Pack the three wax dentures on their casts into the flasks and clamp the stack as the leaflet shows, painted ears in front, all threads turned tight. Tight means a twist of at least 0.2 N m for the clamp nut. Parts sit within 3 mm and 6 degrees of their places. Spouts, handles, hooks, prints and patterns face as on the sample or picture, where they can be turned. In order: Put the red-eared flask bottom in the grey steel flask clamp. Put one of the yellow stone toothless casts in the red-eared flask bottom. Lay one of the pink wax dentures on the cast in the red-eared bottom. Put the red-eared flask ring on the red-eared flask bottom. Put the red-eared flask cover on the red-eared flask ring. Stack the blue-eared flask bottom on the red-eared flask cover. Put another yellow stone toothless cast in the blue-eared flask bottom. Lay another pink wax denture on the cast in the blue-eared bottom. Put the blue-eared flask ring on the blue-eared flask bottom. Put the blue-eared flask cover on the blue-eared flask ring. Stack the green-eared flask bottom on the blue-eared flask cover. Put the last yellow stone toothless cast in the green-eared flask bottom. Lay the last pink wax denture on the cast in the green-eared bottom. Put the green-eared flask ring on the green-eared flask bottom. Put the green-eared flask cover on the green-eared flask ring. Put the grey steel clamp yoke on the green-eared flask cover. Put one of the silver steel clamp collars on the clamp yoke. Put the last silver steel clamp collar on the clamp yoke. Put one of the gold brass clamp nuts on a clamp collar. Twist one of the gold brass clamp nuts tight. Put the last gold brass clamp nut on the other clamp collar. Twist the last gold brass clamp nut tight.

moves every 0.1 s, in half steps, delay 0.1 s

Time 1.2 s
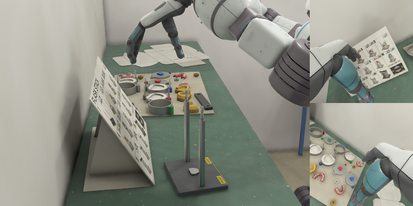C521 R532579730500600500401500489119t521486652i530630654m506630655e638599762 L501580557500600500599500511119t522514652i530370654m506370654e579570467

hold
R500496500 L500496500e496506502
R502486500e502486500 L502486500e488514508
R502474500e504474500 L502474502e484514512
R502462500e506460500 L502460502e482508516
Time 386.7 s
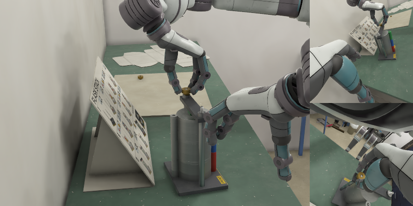C521 R519594524500600499598501517020t521538653i534578655m509579655e535543615 L542590420497597522568519429119t522514652i530370654m506370654e669548378

Rt501512497i498493498m500492498
Rt501512497m500492497
R498500500500510500500t501513496i499493498
R498500500500530500500t501510497i499494498m499494497
R500500502500558500500t501510497m499493497e507500552
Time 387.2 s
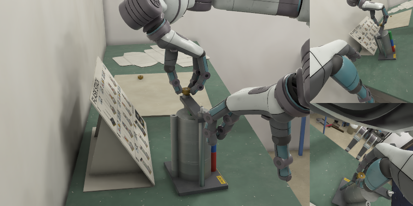C521 R519594524500600499599500515017t522540653i534577655m509577655e535543616 L542590420497597523568519429119t522514652i530370654m506370654e669548378

R500500504500586500500t501512496i499492497
R500500504498602500500t501514496m500492497e522494602
R500500504496608500500t501515496
R500498504496608500500e537474609
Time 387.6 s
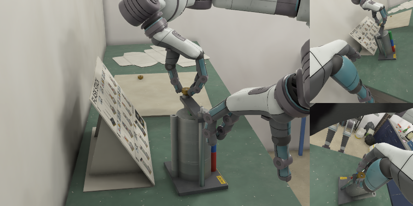C521 R519594524499600500592501461016t522540652i534576654m509577654e538542630 L541590420497597523568519429119t522514652i530370654m506370654e669548378

R502500502498608500500t500514496i498492498
R502498502496604500500e545446590
R502498502496594500500
R502500502496586500500e545422550
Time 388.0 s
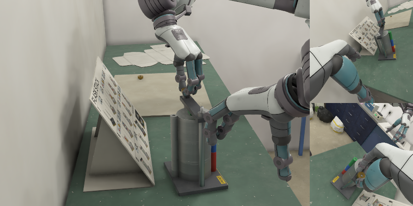C521 R519594524498600501538502408016t522541653i534576654m509577654e546534650 L541590420497597523568519429119t522514652i530370654m506370654e669548378

R502500500496576500500
R502498500496566500500e537412508
R502498500498560500500
R502498500498558502500e538396476
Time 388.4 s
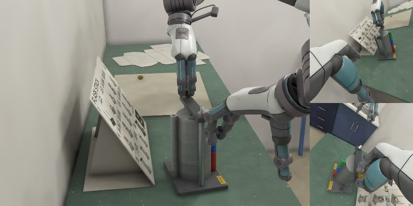C521 R519594524499600500483500401016t522541653i534576654m509577654e554517656 L542590420497597523568519429119t522514652i530370654m506370654e669548378

R502500500500558502500
R502500500500556500500e518446476
R502500500500556500500e495502492
R500500500500562502500e476540496
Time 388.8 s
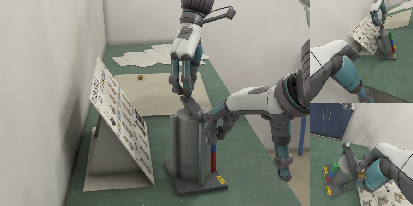C521 R520594524500600500445500417016t521541653i534576654m509578655e560500651 L542590420497597523568519429119t522514652i530370654m506370654e669548378

R502500500500574502500e462556486
R502498498500584500500e464532457
R502500498502594500500
R502500496502602500500e479462391
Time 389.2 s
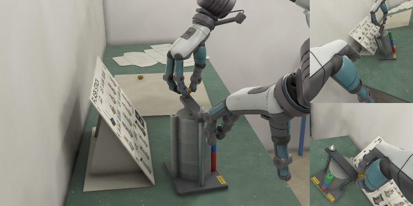C521 R520594524500600499410500456016t521541653i534576655m509577654e554508647 L541590420497597522568518429119t522514652i530370654m506370654e669548378

R500500496502608502500
R500500498504608502500e484470373
R500500498504608500500e486480377
R498500498504608498500e489490387
